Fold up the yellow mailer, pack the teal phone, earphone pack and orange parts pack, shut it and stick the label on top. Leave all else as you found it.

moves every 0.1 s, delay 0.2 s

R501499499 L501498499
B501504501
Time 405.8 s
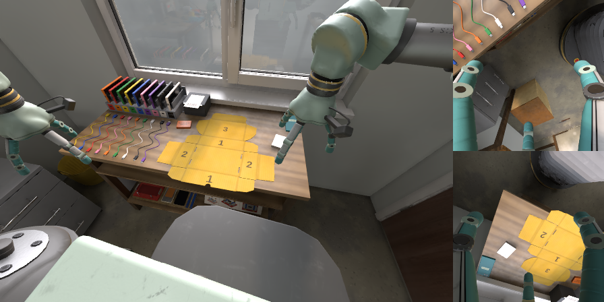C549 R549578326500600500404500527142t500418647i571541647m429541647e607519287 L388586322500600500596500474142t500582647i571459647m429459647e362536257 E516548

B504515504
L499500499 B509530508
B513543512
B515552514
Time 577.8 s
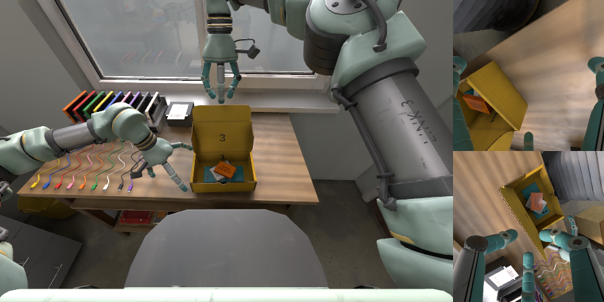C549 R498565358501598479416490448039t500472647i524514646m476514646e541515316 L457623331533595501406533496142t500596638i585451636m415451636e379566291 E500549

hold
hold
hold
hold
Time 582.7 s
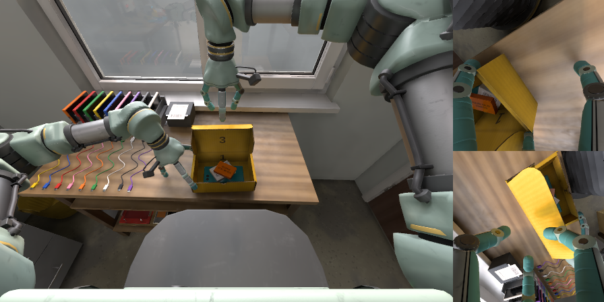C549 R498574354500600500415500447060t500460646i531518646m468519646e559512316 L464623332530595501405530496142t500582647i574458645m427458645e385566297 E500549

Ri501501500 Li475505507m524504506
Lm525504506
Li474506507
R500499499 Li473506507m525504507
R500499500 Lm526504507
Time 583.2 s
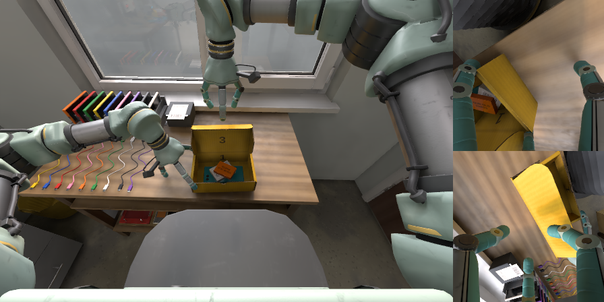C549 R498574356500600500415500447066t500459646i536520647m464521646e557513316 L464623332530595501405530496142t500582647i574458645m427458645e385566298 E500549

Li472506507
Lm527504507
R501499499 Li472506507m528504507
hold
Li471506507m529505507
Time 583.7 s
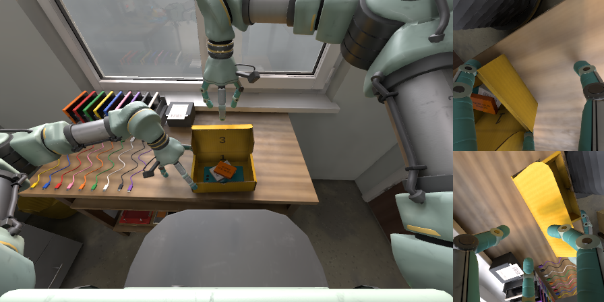C549 R498574356500600500415500447066t500459646i536521647m464521646e557513316 L464623332530595501405530496142t500582647i573458645m427458645e385566298 E500549

R501500497 Li471507507
R501505493498500500500 Li470507508m530505508
R502512488496500500500
R502522484492500500500 Lm531505508
R502530482490500500500t500501500i498499500m501499500 Li469507508
R502533478486500500500t500504499i494496498m506497499 Lm532506507
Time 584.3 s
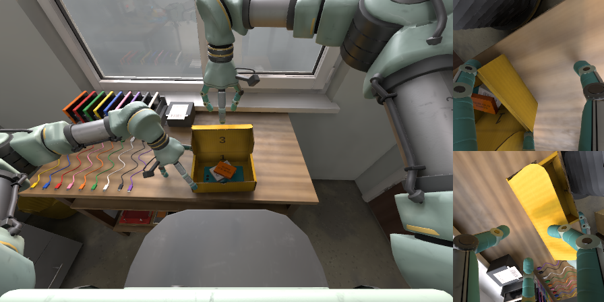C549 R498576354500600497415499447066t500459646i536521647m464521646e557514317 L464623332530595501405530496142t500582647i573458646m426458646e385566298 E500549

R502532474487500500500t500509498i488493497m512493497 Li468508507
R502529469497500500500t500517496i478488493m521488493 Li467508507m533506507
R502525468510499500500t500517496i479488494m519489494
R502516472521499500500t500496502i505503503m493504503 Li467507507m533505507
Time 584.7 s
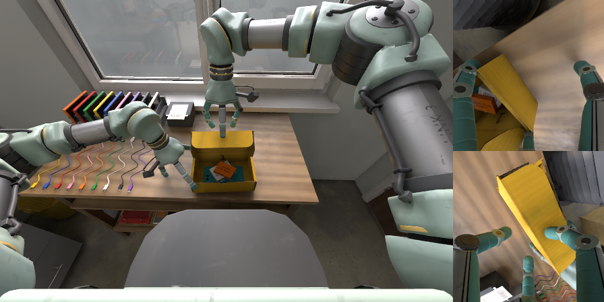C549 R498587346500598482415491448052t500465645i530517645m472516645e558521319 L464623332530595501405530496142t500582647i573458646m427459646e385566298 E500549

R502508478527500501500t500490504i512507506 Li466507507m534505507
R502501484531500501500i515508506m485512506
R501498486532500502500t500497501m491508503 Lm535505507
R501497486531500502500t500499500i504502501m495505502 Li465507507
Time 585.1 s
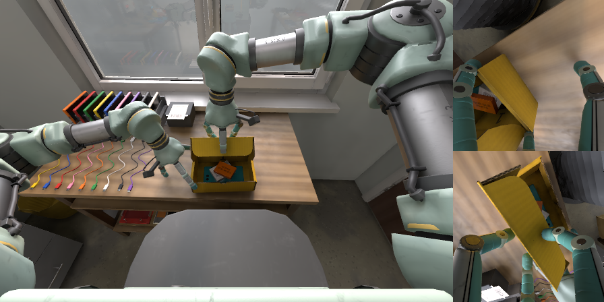C549 R499592338501600506415503447051t500466646i530518647m471515646e565520319 L464623332530595501405530496142t500582647i573459646m427459646e385566298 E500549

R501498486528500502500i501500500m501500500
R501501487522500501500t500502500i497498499m504498499 Lm536505507
R500506488516500501500t500507498i490494497m510494497 Li464508507
R500514487t500509498i487493496m511493496 Lm537506507
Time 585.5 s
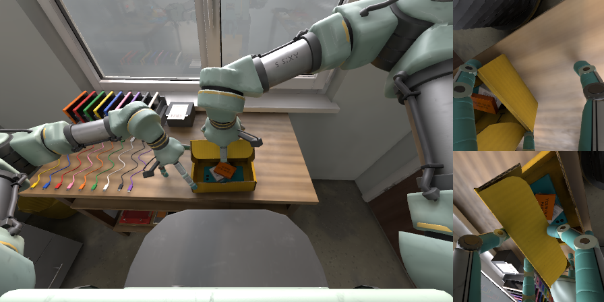C549 R499592335498592540415520451062t500464647i535520648m466520648e566513316 L464623332530595501405530496142t500582647i573459646m427459646e385566298 E500549

R501521485503500500500t500510497i486493496m511494496 Li463508507
R501524485i489494497
R502524486502500500500t500504500i494497499m504499500 Lm538505507
R502523487510500500500t500502500i495497499 Li462507507
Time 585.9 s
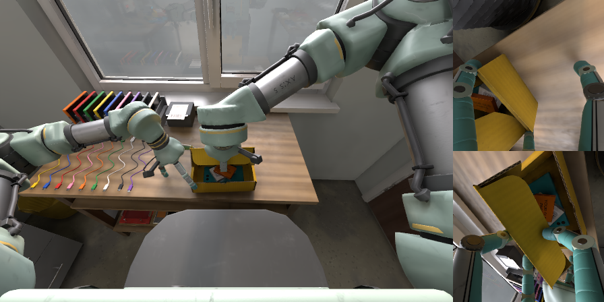C549 R499596331498587549415525453044t500471645i528516646m475514644e561513316 L464623332530595501405530496142t500582647i573459646m427459646e385566298 E500549

R502522487515500500500t500500501i497498499m500501501 Lm539506507
R501520489t500498501i498498500m499502501e473516506
R501517492504500501500t500497501i499499500m498503501e489522507 Li461508507
R501515494498500500500i499499500m497504501e501522508 Lm540506506
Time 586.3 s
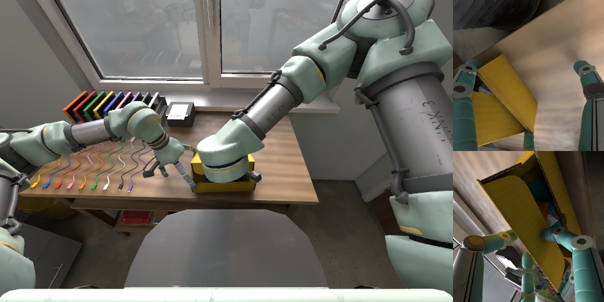C549 R499604326498581559415530456042t500473645i528516646m475512645e554517318 L464623332530595501405530496142t500582647i573459646m427459646e385566298 E500549

R502512496494500500500t500498501i499499500
R502509497488501499500t500495501i499500500m496504501 Li460508507m541506506
R502505498483501500500t500494501i500500499m496504501 L500501499t500506497i465505506m535502505
R502503497484501500500t500484501i507504500m489508501 L499504499500500502500t500511494i472501504m529499503
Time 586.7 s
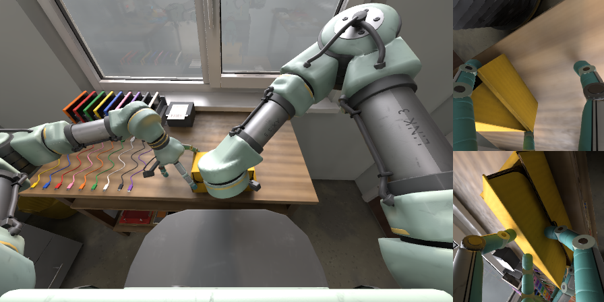C549 R499609324497582558416529455049t500470646i532518647m472514646e551523320 L464623332530595501405530496142t500582647i573459646m428459646e385566298 E500549

R502503495487500500500t500493500i501501499m496505500 L498506499500500503500t500505497i468503505m533501504
R501506490489500499500t500486500i508505500m489509501 L498507499500500505500t500510494i477499503m522496502
R500509487487500499500t500493500i506504500m491509500 L498505498500500505500t500497501i469504506m529502506
R501511487486500499500t500493500m491509500 L498505498500500506500t500505496i479501503m519499503
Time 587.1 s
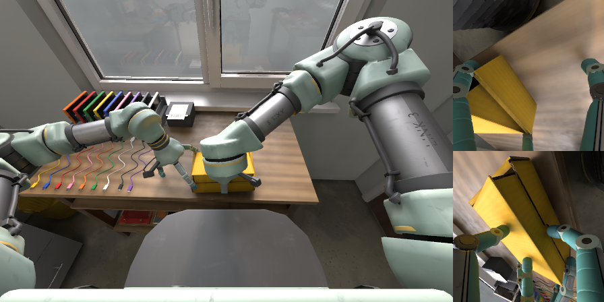C549 R499610322498590543415521451066t500458647i535520647m464518646e558526321 L464624332528596501404528496142t500589642i573456644m429456644e385566298 E500549

R502513489485500500500t500498500m495508500 Lt500508494i487499502m512496501
R502514491486500500500 L500504499i490498500m509495500
R501514493487500500500t500502500i498499500m502502500 Li492497500m506498500
R501511495491500500500t500509499i491494498m513495499 L502502499500501502500i493498501m503499500
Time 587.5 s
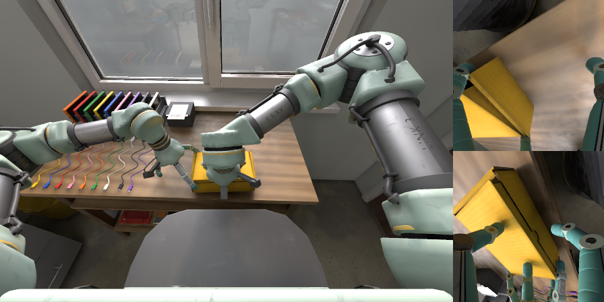C549 R499614319499596529415514449085t500450647i541524647m453526646e561531323 L463625332524597501403524495142t500597637i573451641m428450641e386565299 E500549

Rt500518497i480488495m524488496 Li495499501m501500500
Rt500526495i472484491m533482492 Li497499502m499500500
Rt500518497i485491496m524487495 Li499500501m497500500
Rt500505500i500500501m506497500 Li502500500m496500499
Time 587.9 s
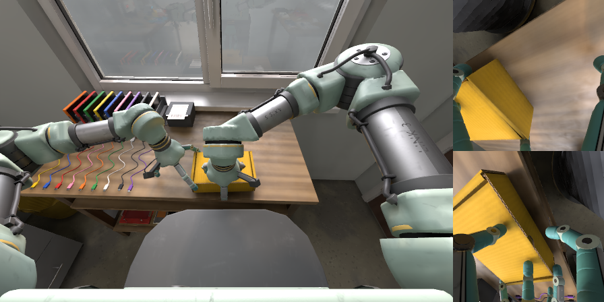C549 R499617317499598520415510448062t500458645i529517644m464521645e563535323 L463625332524597501403524496142t500601634i575448638m425448639e387565299 E500549

Rt500483503i524514506m480512505 Li503500500m495500499
Rt500479504m478513506 Li505500499m493501497
Rt500477503m480511504 Li507502498m492501497
Rt500482502m484510503 Li507502497
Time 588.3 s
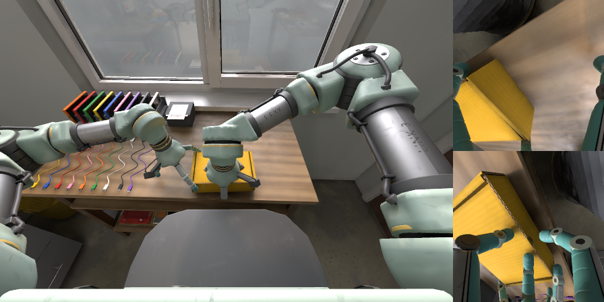C549 R499617317499598520415510448051t500464645i529517645m473515644e563535323 L463626332523597501403523497142t500601634i578448638m420448638e387565300 E500549

Rt500489500m485509502 Li506502497m496501498
Rt500495500m485510502 Li504500498
Rt500500499m485509502 L500499500
R500502500499500499500t500508499m487509501
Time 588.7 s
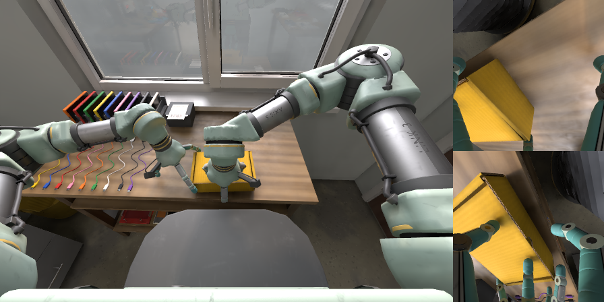C549 R499617317498598520415509448083t500442647i541524646m463521645e564535324 L463626332523597501403523496142t500601634i585450635m413450635e387565300 E500549

Rt500510500m489508501
hold
R500502500t500508500m495504501
R500498500t500508500m498502501 L498497499
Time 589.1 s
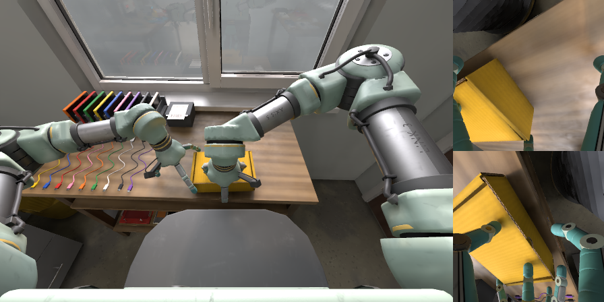C549 R500617317498598520415509448088t500446646i541524646m452527646e564536323 L463626332523597501403523496142t500601634i587449635m413450634e387565300 E500549

R500492500t500508500m500501501e499491498 L494494499500500499500t500499501m501500501
R504484504498500499500t500506500m502500501e507487497 L485488499500500496500i499501501
R511478510496500500500i499500500m501499500e519486495 L475480498500500492500t500498502i500501500
R521475518494500500500t500506500i496498500m505496499 L474479501503503493500t500496503i496502503m504502503
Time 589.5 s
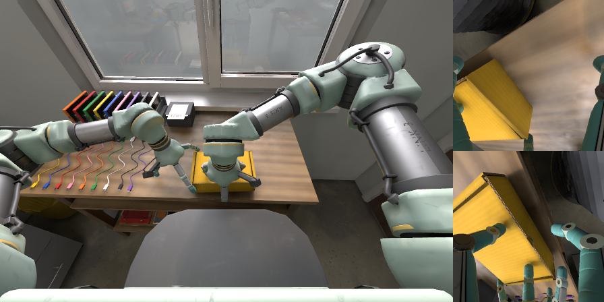C549 R500615317499598519415509447085t500454647i541524646m450530647e564535323 L462625332523597501403523496142t500600635i587449635m413450635e386565299 E500549

R530476525491500500500i495497500m508495499 L481484506507508496500t500495503i496502504m504503504
R534478529491500500500t500505500i490494500m509495499 L490490513513515500500t500493505i495503504m505503504
R534482531491500500500t500506500i495497500m510494500 L494493518518520502500t500493504i495503504m505503504
R533485531492500500500i490494500m510494500 L494493521520524503500t500490506i490506507m510506507
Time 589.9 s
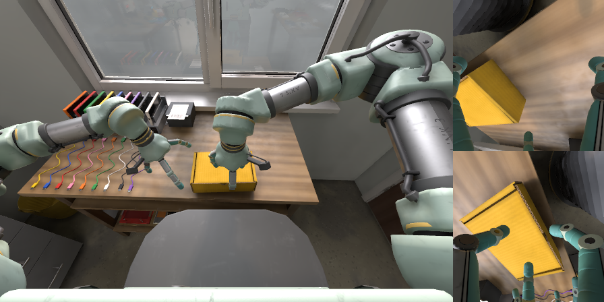C549 R507608323500599512416506447074t500460647i538522646m456526647e573530321 L454619333530595504405530503142t500596638i584451637m416452637e379563292 E500549

R532487530493500499500t500505500i496497500m510494500 L494493521521525504500t500495502i490506505m509505505
R526490524495500499500t500505500i496497500m510494500 L494494521521526504500t500499501i497501502m502501502
R516494514t500505500i497498500m504497500 L495495521521525505500t500494504i494503504m506503504
R507498505499500500500m504497500 L495495520521525505500t500492504i492505503m507504503
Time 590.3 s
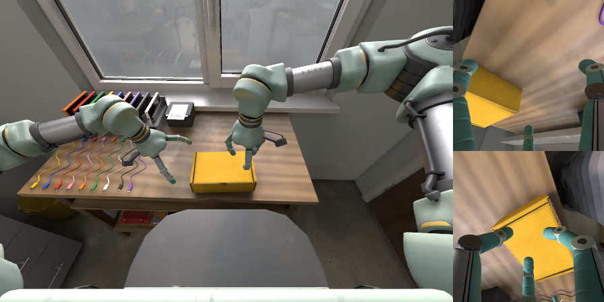C549 R517603334500600502416501446055t500465647i529517647m467519647e584528317 L451617341530594517409522535142t500587643i574457644m425457644e377561290 E500549

Rt500503499i496498499m504498499 L496495520521525506500t500490503i492505503m510506503
Rt500510497i488493496m513493496 L496496520521525506500t500491500i491505501m509505501
Rt500503499i496498499m504498499 L496496520520525507500t500494500i490506500m511506500
Rt500507498i491495497m509495497 L496496520520524507500i490506500m510506500
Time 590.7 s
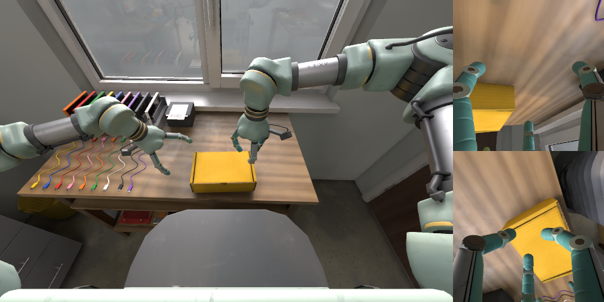C549 R520602336500600500416500446045t500470646i526515646m473516646e586528316 L450616349531590531424505564140t500579647i567461647m433461647e376561288 E500549

Rt500495502i506504502m495503502 L496496520521524508500t500493500i490506500m510506500
L497497519521523508500t500492500i490506500m510506500
Rt500494502 L497497520522523509500t500491500i491505500m505503500e498501497
Ri503502501 L497497520522522510500t500492500i490506500m509505500e498499498
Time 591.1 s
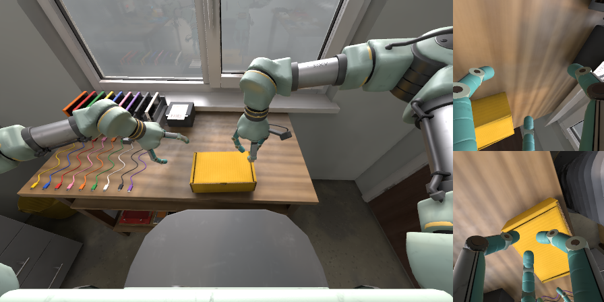C549 R520602336500600500416500447034t500474645i521512645m478513645e586528316 L448615356535584542446481582116t500571647i555468647m445468647e374561286 E500549

L497496521523521511500t500492500i495503500m505503500e499500499
L497496520523520512500t500491500i490506500m510506500
L497495521523519512500t500491500i495503500m510506500
L496496521523518513500t500491500i490506500m510506500
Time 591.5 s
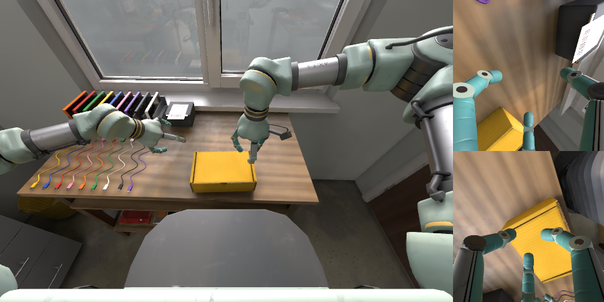C549 R520602336500600500416500446044t500470647i526515646m474515646e586527316 L447614364538575554473454584095t500560647i546474647m453473647e373561285 E500549

L496496521524517514500t500491500i495503500m510506500
L496496522525515516500t500492500i490506500m510506500
L496495523525514517500t500489500i490506500m509505500
L497495520522511515500t500488500i490506500m505503500
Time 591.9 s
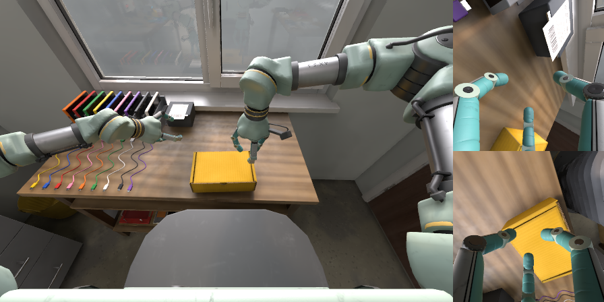C549 R520602336500600500416500446044t500470647i526515646m474515646e586527316 L445612372539565565499430571073t500549647i537479647m464480647e373562284 E500549

L497495516518508512500t500488500i495503500m505503500
L498496510512505508500t500497499i496502499m505503499
Lt500491497i487507495m515508495
Lt500495500i499500500m501500500
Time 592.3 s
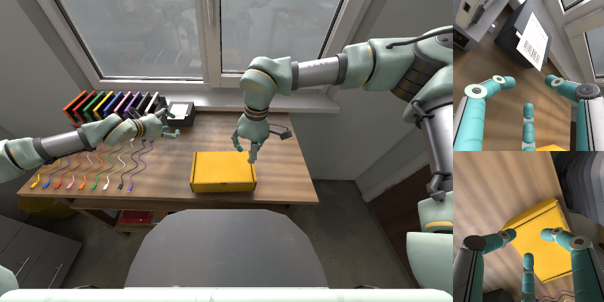C549 R520602336500600500416500446044t500470647i526515646m474515646e586527316 L444611379538554575521416550051t500536647i528484647m472484647e374565284 E500549

Lt500492499i492504498m507504498
Lt500485496i486508494m514508494
Lt500501501i504498502m495497502
L501503509500499500500m491495503
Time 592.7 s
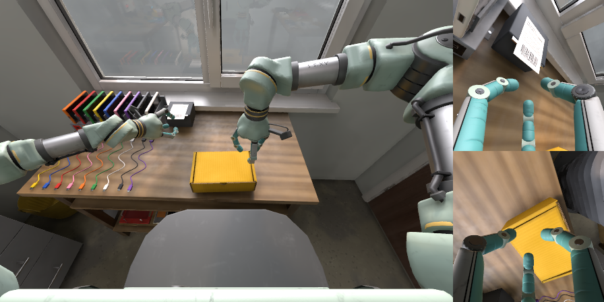C549 R520602336500600500416500446044t500470647i526515646m474515646e586527316 L444611380538553576523415547035t500529646i521488645m479488645e374566284 E500549

L502509524500498500500t500506503i510495504m490494504e515505518
L503513535500497500500t500502501i505497501m495498501e522506526
R501499499 L503512538t500499500i499500500m500500501e524503528
L502507531t500495500i496502500m504502500
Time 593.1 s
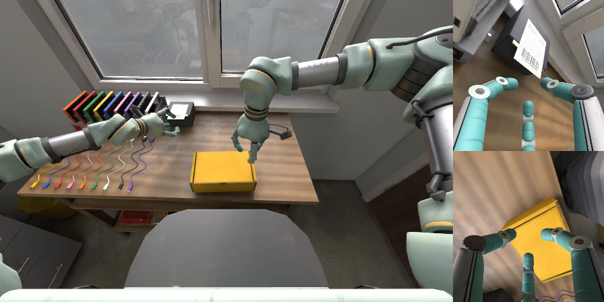C549 R520602336500600500416500446044t500470647i526515646m474515646e586528317 L444613385537553576523415548040t500529647i524486646m476486646e376567287 E500549

L501500522t500494500m505503500
L501496511t500493500i496503500
L501494505t500493497i491505496m510506496
L501494501t500496500i497502500m503502500
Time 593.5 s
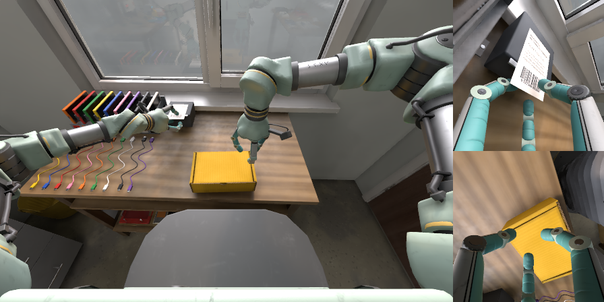C549 R520602336500600500416500446044t500470647i526515646m474515646e586527316 L444616395536553577522415548033t500524647i521488646m479488647e382567294 E500549

L500495500t500493501i495503501m506503501
L500495499t500498501i500500502m501500502
Lt500496501i497502501m503502501
Lt500494500i496503500m505503500
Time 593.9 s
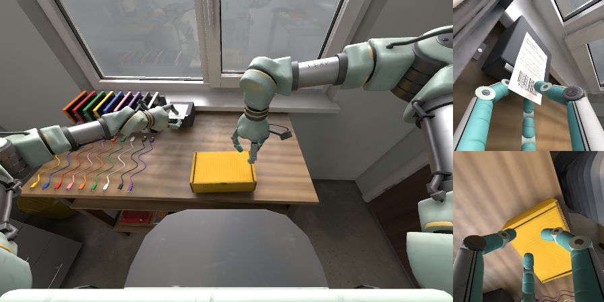C549 R520602336500600500416500446044t500470647i526515646m474515646e586527316 L444614396536553577522415548020t500517647i516491646m484491647e383566295 E500549

Lt500495500i495503500
L501495499t500494500i495503500m505503500
L501491499t500494500i495503500m505503500
L501486499i495503500m505503500
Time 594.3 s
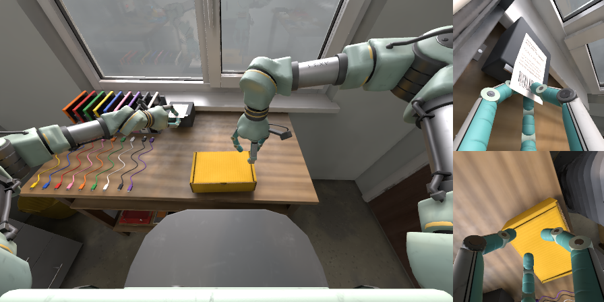C549 R520602336500600500416500446044t500470647i526515646m474515646e586527316 L444614396536553577522415548010t500512647i512493647m489494647e383566295 E500549

L502482500t500500499i494503499m505503499
L502477501i493505499
L502475503t500489494i489507493m510506493
L501473505t500479489i481512485m520512484
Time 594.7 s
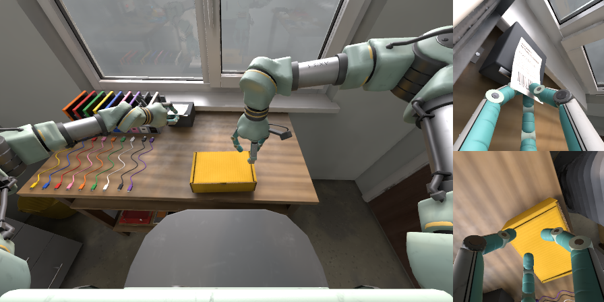C549 R520602336500600500416500446044t500470647i526515646m474515646e586527316 L444609397536553577522415548003t500510648i508494648m493496647e382564295 E500549

L501473507t500473483i471517473m529516474e505480507
L501471507t500475484i472517475
L502469505m527517476
L501474502t500477485
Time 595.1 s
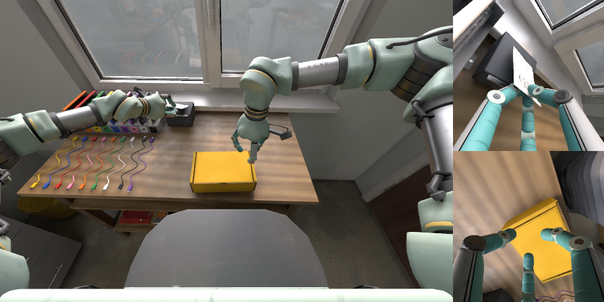C549 R520602336500600500416500446044t500470647i526515646m474515646e586528316 L444601399536553577522415548000t500507646i506496646m495496646e383559296 E500549

L501484500i473517476
hold
hold
L502498497500501500500
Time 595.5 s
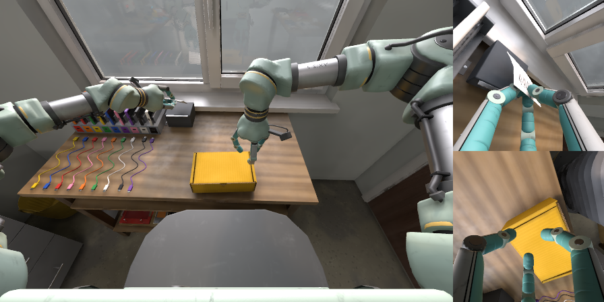C549 R520603336500600500416500446044t500470647i526515646m474515646e586528316 L444594400536553577522415548000t500506646i506496646m495496646e383553297 E500549

L508493488499506501500
L516488475498512501500
L524482459496521502500
L529481447494528503500
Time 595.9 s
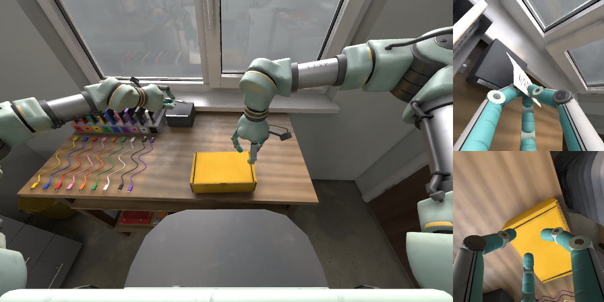C549 R520603336500600500416500446044t500470647i526515646m474515646e586528316 L445593398538554575524416548000t500506646i506496646m495496646e383553296 E500549

L530483441493534504500
L531487438493537505500
L532492437493540504500
L534496436493542504500
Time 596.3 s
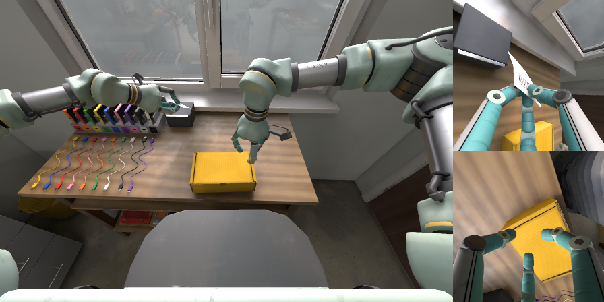C549 R520603336500600500416500446044t500470647i526515646m474515646e586528317 L455588381557560556542420543000t500506646i506496646m495496646e379546292 E500549

L536501436494544502500
L539505438495545500500
L543510442497545496500
L547513446499543493500
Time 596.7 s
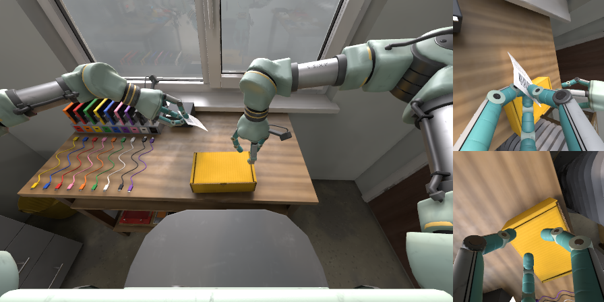C549 R520603336500600500416500446044t500470647i526515646m474515646e586528317 L466588359573565519562425523000t500506646i506496646m495496646e379547292 E500549

L552516451502541489500
L553517456504537486500
L541515470504526488500
L524512484502514493500
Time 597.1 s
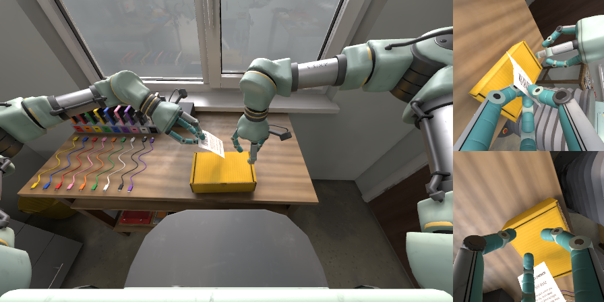C549 R520603336500600500416500447044t500470647i526515646m474515646e586528316 L483592340578559480559419492000t500506646i506496646m495496646e386553300 E500549

L509511495
L502513498
L500517498e503509501
R499499499 L499520499e502510500
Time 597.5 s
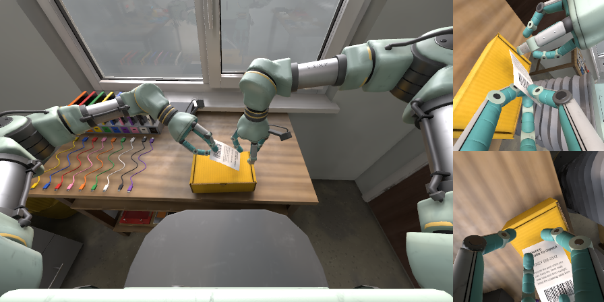C549 R520603336500600500416500446044t500470647i526515646m474515646e586528316 L491597334578553467549415480000t500506646i506496646m495496646e393561305 E500549

R489502499 L496523499500500498500e500513498
R476506498500501500500 L491524499499500496500
R468511498 L488524499498500495500
R468514498 L488523499498500495500
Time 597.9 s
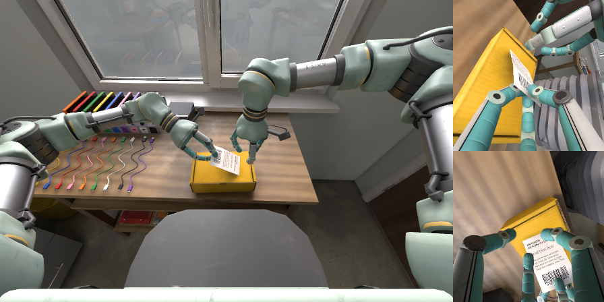C549 R518603336500600500415500447044t500470647i526515646m474515646e585528317 L490604334579552467548415480000t500506646i506496646m495496646e393564305 E500549

R474517498 L491521499498500495500
R480518498 L494517499498499495500
R489514499 L497511499
R495508499
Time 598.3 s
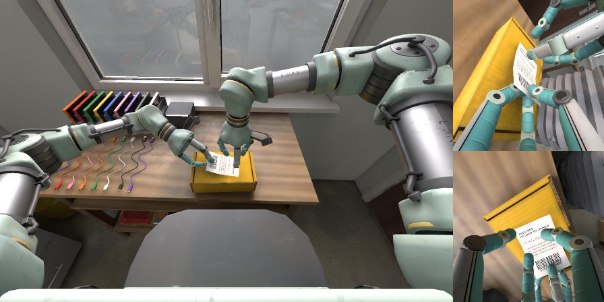C549 R508608335500600500415500447044t500470647i526515646m474515646e576531320 L487612334582546466543411482000t500506646i506496646m495496646e392570302 E500549

L501500499500500499500
hold
hold
R498505499500499500500
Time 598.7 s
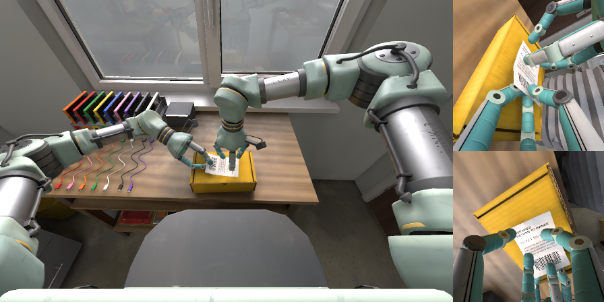C549 R506611335500600500415500447044t500470647i526515646m474515646e572534322 L486614334583544466540410483000t500506646i506496646m495496646e392573301 E500549

R495511498500498500500
R495514498 Li473517475
R497512498 L501499499t500482489i478513482m521513483
L501497498t500494497i492505495m508505495
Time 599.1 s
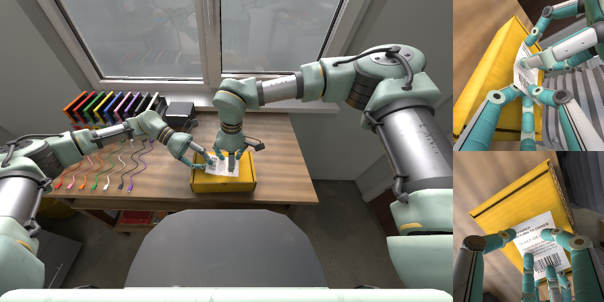C549 R505614335500600500416500446044t500470647i526515646m474515646e571535322 L486614334584543466540410483000t500506646i506496646m495496646e392574301 E500549

R501506498 L501495498t500501500i501500500m500499500
Rm498502502 L501492498t500502500i502500500m498499500
L500490497t500499499i500501499m500500499
Rm497501502 L497488498t500500499i500502499m500500499
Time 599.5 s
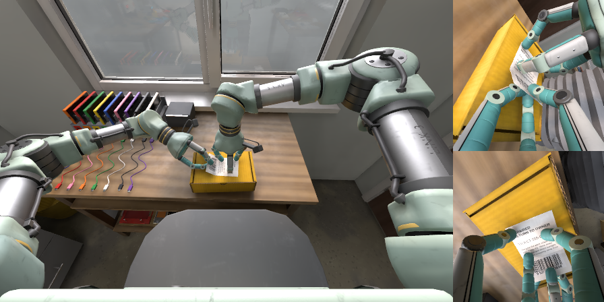C549 R504615336500600501416501446043t500471646i526515646m476514645e570536323 L486614334583544466541410483001t500508647i507494647m494495646e392573302 E500549

L494488498500500500500t500502499i502502498m498499499
L491488498t500513499i510499497m487494500
Rt500498501m497502502 L489489498t500507500i503504497m493498501
Rm497502502 L488492498t500511500i509498499m489495501
